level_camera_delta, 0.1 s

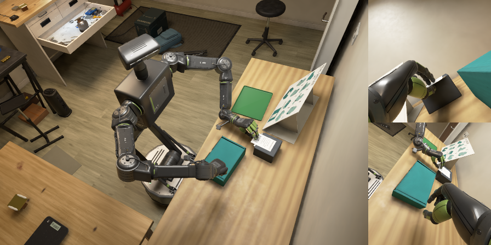R 27 1119 534, -4 100 -4, 65 5 76, 11, tips 15 28 124, 15 65 125, 6 44 74, -10 40 66, -22 39 60. L 265 1199 781, 60 49 -63, -35 87 34, 6, tips 15 -34 124, 24 -55 125, 6 -55 125, -10 -41 66, -22 -39 60. Base. Camera 2138, -8 79 60, 99 11 0

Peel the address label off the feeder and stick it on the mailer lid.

R500500500500500500501t500500500i500500500m500500500r500500500l500500499 L500500500500500500494t500496500i500504500m500505500r499500499l500500500 B500500500
